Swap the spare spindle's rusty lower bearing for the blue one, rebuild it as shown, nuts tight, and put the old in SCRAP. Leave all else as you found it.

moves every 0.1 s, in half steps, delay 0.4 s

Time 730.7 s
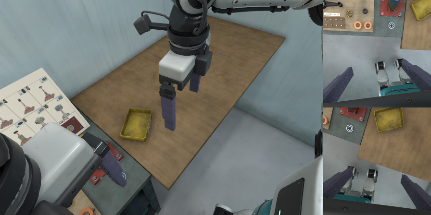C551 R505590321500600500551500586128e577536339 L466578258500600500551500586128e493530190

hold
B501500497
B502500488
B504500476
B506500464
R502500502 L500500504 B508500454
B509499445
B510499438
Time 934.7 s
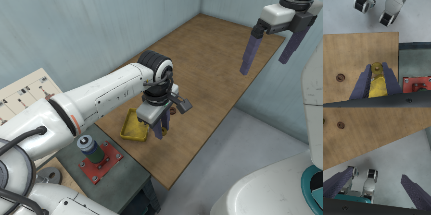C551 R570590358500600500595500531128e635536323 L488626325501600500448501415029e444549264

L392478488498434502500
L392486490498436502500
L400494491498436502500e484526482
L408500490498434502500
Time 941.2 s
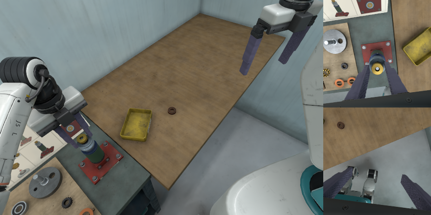C551 R569590358500600500595500531128e635536323 L428621317500600500563500577040e427577246

L500500500500394500500
L500500500500394500500
L500500500500396500500e502492498
L500500500500396500500
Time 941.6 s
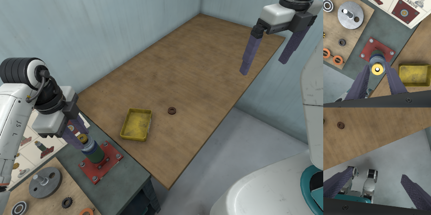C551 R569590358500600500595500531128e635536323 L428621317500600500493500600040e427576245

L500498502500394500500
L500500502500394500500
L500500500500396500500e504490496
L500500500500396500500
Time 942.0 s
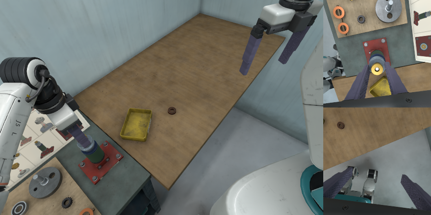C551 R569590358500600500595500531128e635536323 L428621317500600500416500555040e427575245

L500498500500394500500
L500500500500394500500
L500500500500394502500
L500500500500396502500e502492498
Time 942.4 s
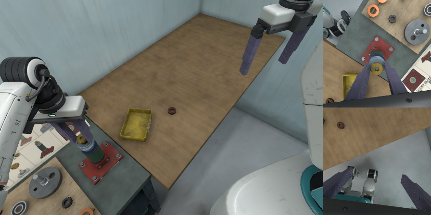C551 R569591358500600500595500531128e635536323 L428621317500600500401500487040e427574245

L500500500500396500500
L500500500500394500500
L500500500500394500500e504492498
L500498500500396500500
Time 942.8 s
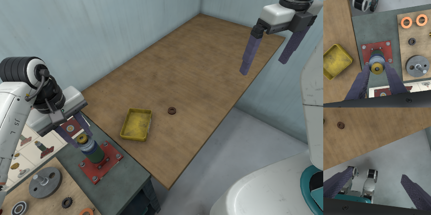C551 R569590358500600500595500531128e635536323 L428621317500600500442500419040e428573245

L500498500500396500500
L500500500500394500500
L500500500500410500500e502492498
L500500500500454500500
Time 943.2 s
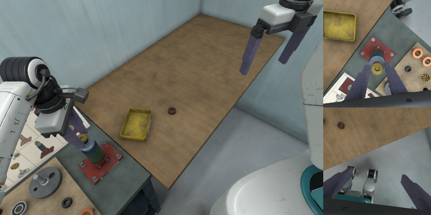C551 R569591358500600500595500531128e635536323 L428621317500600500519500402040e428572244

L502500500500488500500
hold
L500500500500500500460
hold
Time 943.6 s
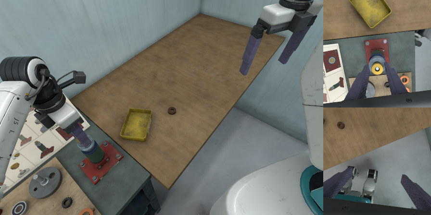C551 R569590358500600500595500531128e635536323 L428621317500600500582500442040e429571244

hold
hold
hold
hold
L500500500500518500500
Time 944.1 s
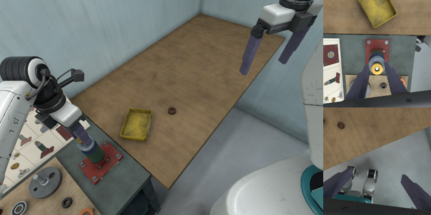C551 R569590358500600500595500531128e635536323 L428621317500600500585500447040e429570244

L500500500500560500500
L500500500500592500500
L500500500500602500500
L500500500500606500500e500500502
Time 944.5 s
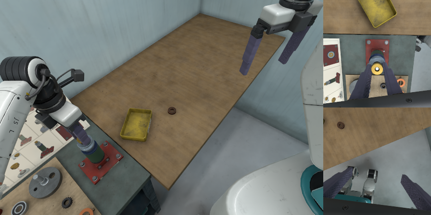C551 R569590358500600500595500531128e635536323 L428621317500600500584500445028e429570244

L500500500500606500500
L500500500500604500500
L500500500500606500500
L500500500500606500500
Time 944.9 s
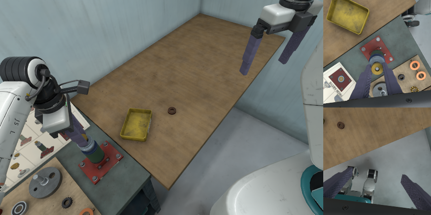C551 R569590358500600500595500531128e635536323 L428621317500600500530500405028e428572244

L500500500500606500500e500500502
L500500500500606500500
L500500502500604500500
L500500502500604500500
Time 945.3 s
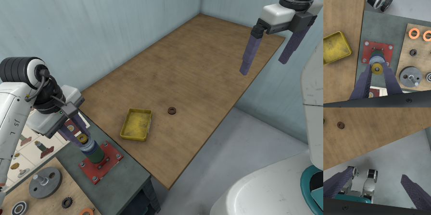C551 R569590358500600500595500531128e635536323 L428621317500600500442500418028e427574245

L500500502500606500500e500500502
L500500502500606500500
L500500502500606500500
L500500502500606500500
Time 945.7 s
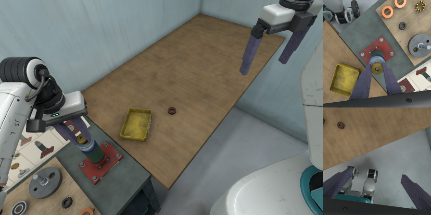C551 R569590358500600500595500531128e635536323 L428621317500600500403500476028e427574245

L500500502500606500500e500500500
L500500502500604500500
L500500502500604500500
L500500502500606500500
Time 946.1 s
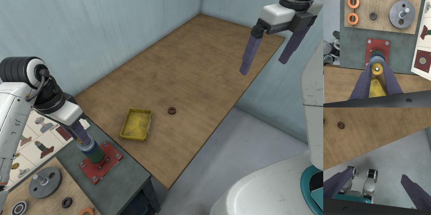C551 R569590358500600500595500531128e635536323 L428621317500600500416500554028e427575245

L502500500500606500500e500500500
L502500500500606500500
L502500500500606500500
L502500500500588500500
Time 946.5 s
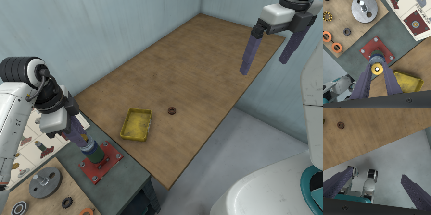C551 R569590358500600500595500531128e635536323 L428621317500600500481500598028e427576246

L500500500500546500500
L500500500500514500500
hold
hold
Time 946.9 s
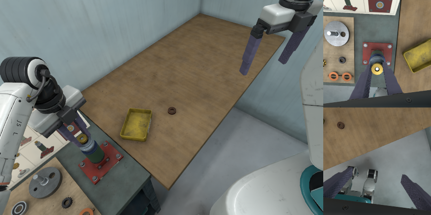C551 R569590358500600500595500531128e635536323 L428621317500600500557500582028e427577246

L502500500500500500511
hold
hold
hold
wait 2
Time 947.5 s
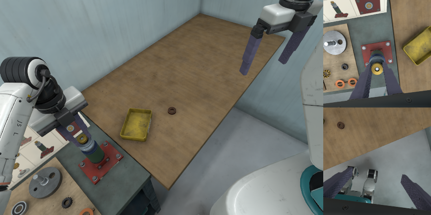C551 R569590358500600500595500531128e635536323 L428621317500600500567500574028e427577246

L498500500500482500500
L498500500500440500500
L500500500500408500500e502492498
L500500500500396500500
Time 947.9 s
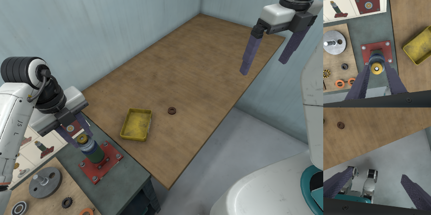C551 R569590358500600500595500531128e635536323 L428621317500600500567500574039e427577246

L500500500500394500500
L500500500500396500500
L500500500500396500500e502494498
L500500500502394500500
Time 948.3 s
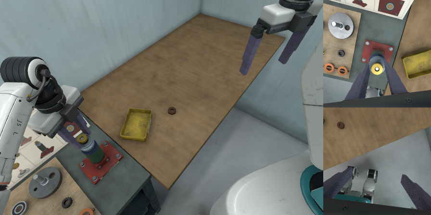C551 R569590358500600500595500531128e635536323 L428621317500600500513500599039e427576246

L500500500502394500500
L500500500500394500500e502492498
L500500500500396500500
L500500500500396500500
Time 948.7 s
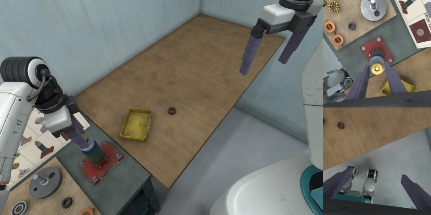C551 R569590358500600500595500531128e635536323 L428621317500600500445500583039e427576246

L500500500500394500500
L500500502500394500500e504490498
L500500500500396500500
L500498500500396500500
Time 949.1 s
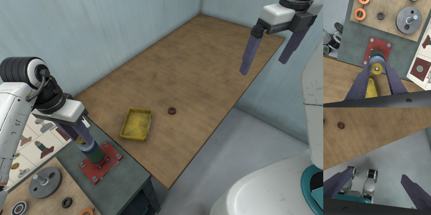C551 R569590358500600500595500531128e635536323 L428621317500600500402500517039e427575245

L500500500500394500500
L500500500500394500500
L500500500500394500500e502492500
L500500500500394500500
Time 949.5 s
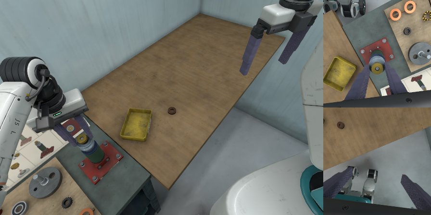C551 R569590358500600500595500531128e635536323 L428621317500600500420500440039e428573245

L500500500500396500500
L500502498498396500500e504490500
L500500500498394500500
L500498500500394500500
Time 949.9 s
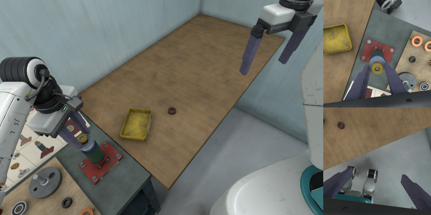C551 R569590358500600500595500531128e635536323 L428621318500600500489500401039e428573245

L500500500500412500500
L500500500500454500500
L500500500
hold
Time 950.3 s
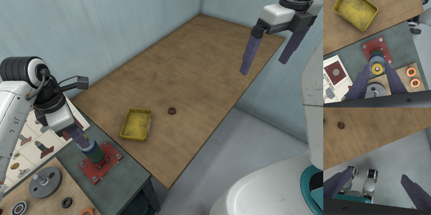C551 R569590358500600500595500531128e635536323 L428621318500600500565500424039e428571244

L500500500500500500460
hold
hold
hold
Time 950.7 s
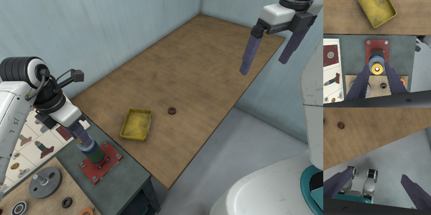C551 R569590358500600500595500531128e635536323 L428621317500600500585500447039e428571244

hold
hold
L500500500500518500500
L500500500500558500500e500498500
L500500500500592500500
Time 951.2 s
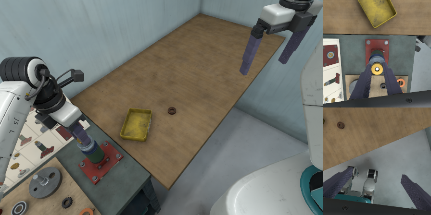C551 R569590358500600500595500531128e635536323 L428621317500600500585500447028e428571244

L500500500500604500500
L500500500500606500500
L500500500500606500500e500502500
L500500500500604500500
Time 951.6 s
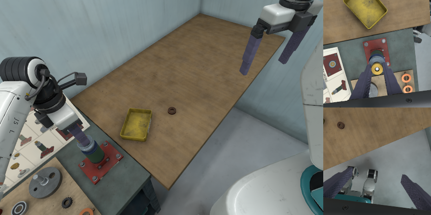C551 R569590358500600500595500531128e635536323 L428621317500600500565500424028e428571244

L500500500500604500500
L500500500500606500500
L500500500500606500500e500500498
L500500502500606500500
